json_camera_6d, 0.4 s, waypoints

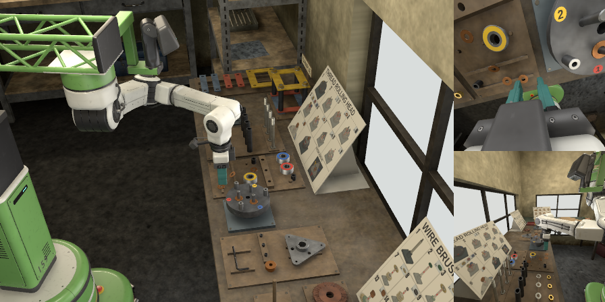R -15 89 1754, 5 81 58, 2 58 -82, 32. Base. Camera 1962, -5 -81 -58
{"arm": {"position": [-0.015, 0.089, 1.754], "rotation": [0.998, -0.054, -0.010, 0.023, 0.579, -0.815], "gripper": 0.032}, "base": [0.000, 0.000, 0.000]}

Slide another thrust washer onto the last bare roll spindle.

{"arm": {"position": [-0.021, 0.100, 1.784], "rotation": [0.998, -0.054, -0.011, 0.022, 0.580, -0.814], "gripper": 0.032}, "base": [0.000, 0.000, 0.000]}
